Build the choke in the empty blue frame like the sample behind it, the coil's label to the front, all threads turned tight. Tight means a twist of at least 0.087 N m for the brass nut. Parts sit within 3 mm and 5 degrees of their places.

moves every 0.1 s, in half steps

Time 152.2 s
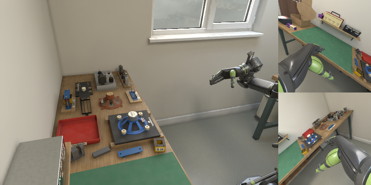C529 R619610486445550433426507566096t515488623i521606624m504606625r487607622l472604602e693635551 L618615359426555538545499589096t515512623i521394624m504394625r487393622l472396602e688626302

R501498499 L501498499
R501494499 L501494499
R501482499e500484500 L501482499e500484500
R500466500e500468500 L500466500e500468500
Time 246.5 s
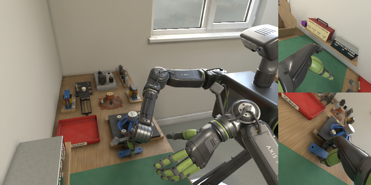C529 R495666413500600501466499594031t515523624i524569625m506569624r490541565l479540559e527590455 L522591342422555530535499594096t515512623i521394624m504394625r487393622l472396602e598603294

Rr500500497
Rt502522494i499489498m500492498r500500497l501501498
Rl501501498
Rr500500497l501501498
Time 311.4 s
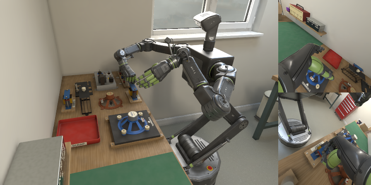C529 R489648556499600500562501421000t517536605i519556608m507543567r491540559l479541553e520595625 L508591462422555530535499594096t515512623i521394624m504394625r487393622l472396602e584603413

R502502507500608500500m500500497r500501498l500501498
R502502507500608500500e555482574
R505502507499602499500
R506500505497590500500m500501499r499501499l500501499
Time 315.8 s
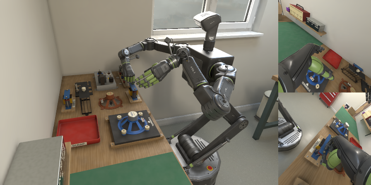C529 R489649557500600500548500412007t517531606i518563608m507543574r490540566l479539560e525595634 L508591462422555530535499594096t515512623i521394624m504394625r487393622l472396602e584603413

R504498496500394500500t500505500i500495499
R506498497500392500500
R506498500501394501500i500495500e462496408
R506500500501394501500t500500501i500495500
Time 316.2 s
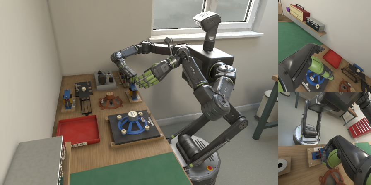C529 R490649556500600499596499474001t517535606i518558608m507543574r490540566l479539560e516597615 L508591462422555530535499594096t515512623i521394624m504394625r487393622l472396602e584603413

R506498500501404501500t500497500e479482427
R504498501501426501500t501501498i501497498m500501499
Rt501510494i502491494m500500497r500500498l500500498
R499500501501514501500t502517490i503485489m500500497r500500497l500500497
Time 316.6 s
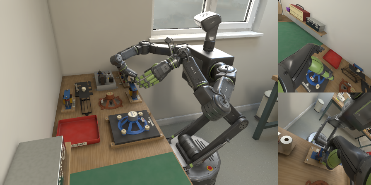C529 R491649556500600500599500514000t518536605i519556607m507543572r490540565l479539559e513595605 L508591461422555530535499594096t515512623i521394624m504394625r487393622l472396602e584603413

R497500503501556501500t502517490i503484489m500500497l501500497e509500532
R496500504501586501500t503518490i504482488m500500497r500500497l501501497
R497500506501602501500m500500497r500500497
R497500506499608501500t503518489i504481487m500500497l500500498e534502590 Le500498500
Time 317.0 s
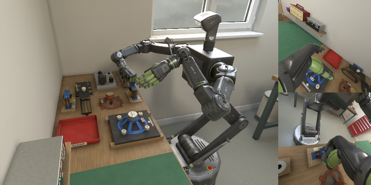C529 R490648556499600501588501452000t517536605i519556608m507543569r490540561l479540555e516596615 L508591461422555530535499594096t515512623i521394624m504394625r487393622l472396602e584603413

R499502507499610501500m500500497r500500497l500500498
R499502507500608500500
R502502507500608500500m500500497r500501497l500501498e552490582
R502500507500608500500 Le497508500
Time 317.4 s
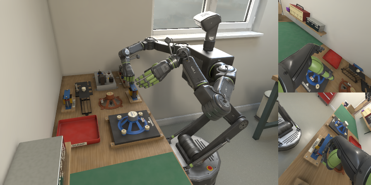C529 R489648556499600501536501407000t517536606i519556608m507543566r491540558l479540553e525594634 L508591462422555530535499594096t515512623i521394624m504394625r487393622l472396602e584602413

R505500507499602499500
R506500505497590500500m500501498r499501499l500501499e542482546
R506500505497580500500
R507500504500576500500
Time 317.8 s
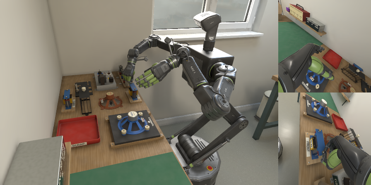C529 R489648558500600500462500407000t517536606i519556608m507544563r490542557l478541552e534591644 L508591462422555530535499594096t515512623i521394624m504394625r487393622l472396602e584603413

R509500502500574500500r500501499l500501499
R509500502500574500500e503484500
R510502501500576500500e492482490
R508500500500580500500
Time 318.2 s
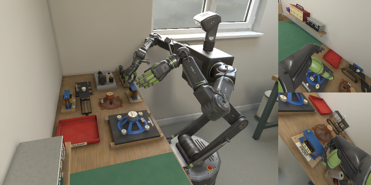C529 R489648558500600501419500442000t517536606i519556608m507545563r490542556l478542551e535587644 L508591462422555530535499594096t515512623i521394624m504394625r487393622l472396602e584603413

R508500500500586500500
R510500498500594500500
R508500497500602500500e444486425
R508500497500606500500e442484409
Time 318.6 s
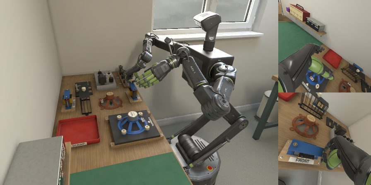C529 R490648559500600500400500510000t517536606i519556608m507545563r490542556l478542551e526585634 L508591462422555530535499594096t515512623i521394624m504394625r487393622l472396602e584603413

R507500495501608501500e444490401
R505500494501608501500e451498399
R505500494501600501500t502513493i503487492e466480407
R505500494501580501500t501503498i501497498e482460424
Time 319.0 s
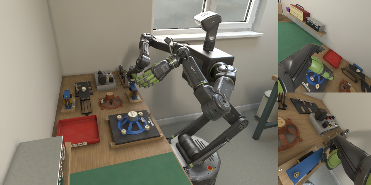C529 R491648558500600500434500575000t517536606i518556608m507545563r490542556l478542551e517583614 L508591462422555530535499594096t515512623i521394624m504394625r487393622l472396602e584603413

R503500494501556501500t500498500i500501500e492464444
R501500496499528501500t501496500i500503500
Rt500494501i499505500
R503500500500502500500t500497501
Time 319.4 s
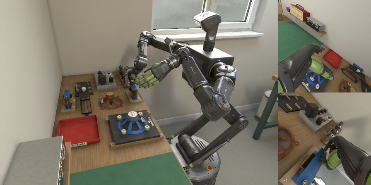C529 R491649557500600500449500586006t517532606i518560608m507545563r490542556l478542551e516578607 L508591461422555530535499594096t515512623i521394624m504394625r487393622l472396602e584603413

Rt500499500
Ri500502500m500499505r500500503l501498502
R501498501500494500500m500499506r500499504l500499503
R500498503500474500500m499501507r500498507l500499504
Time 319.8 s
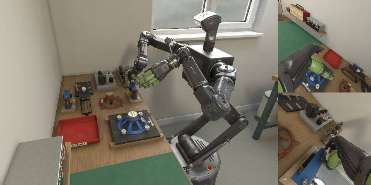C529 R491649557500600501446499584006t517532606i518563608m507543568r490542559l478541553e516578607 L508591461422555530535499594096t515512623i521394624m504394625r487393622l472396602e584603413

R499498504500448500500t500499501m499500506r500500504l500499503
R500498506499422499500m500500505r500500504l501497504e523486558
R500498503499404499500r500500502l501498503
R500498503497396500500m500500502r500500502l501499503
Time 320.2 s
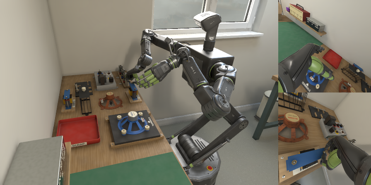C529 R490649558500600500407500537007t517531607i518563608m506544573r490541564l479538558e520576619 L508591462422555530535499594096t515512623i521394624m504394625r487393622l472396602e584603413

R499498501499394499500r500500502e549514598
R499498501500394500500
R497498500499398501500r500499501l500501501
R497498500497410500500e544508556
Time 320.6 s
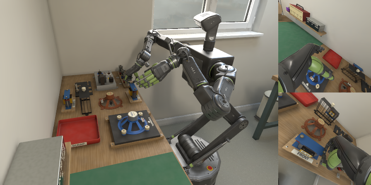C529 R490649558500600501408500461007t517531607i518563608m506543574r490541566l479539559e531581638 L508591462422555530535499594096t515512623i521394624m504394625r487393622l472396602e584603413

R500498500499420499500
R500498497499426499500
R499498499497432500500
R499498499499434501500
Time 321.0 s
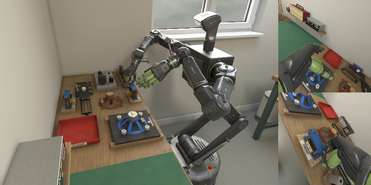C529 R490649558501600500436501423007t517531607i518563608m506543574r490540566l479539560e535581643 L508591462422555530535499594096t515512623i521394624m504394625r487393622l472396602e584603413

R500498500500434503500e496532504
R501498499500432500500e486544495
R501498499500428500500e478548485
R501498496499420501500e472552477
